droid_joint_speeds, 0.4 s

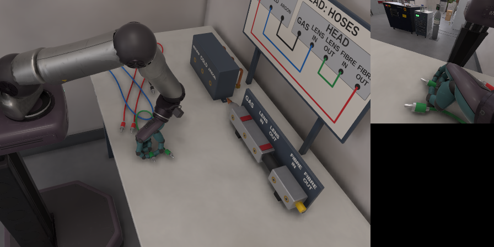R joints 29 65 32 98 126 -80 44, 385 -145 -4, 1 -48 -88, -100 -3 1, 2, tips 18 34 105, 18 58 107, 6 44 68, -10 40 60, -21 40 55. Torso joints 745. Base. Camera 190 -749 874, 31 60 -74, 93 -36 9

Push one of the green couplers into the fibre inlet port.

[0.04, -0.11, 0.03, 0.05, 0.04, -0.05, -0.05, 1.00, -0.001, -0.014, 0.010, -0.003, 0.011, 0.010, 0.000, 0.000, -0.007, 0.000, 0.002, -0.005, -0.001, 0.003, -0.007, 0.000, 0.000, 0.000, 0.000]
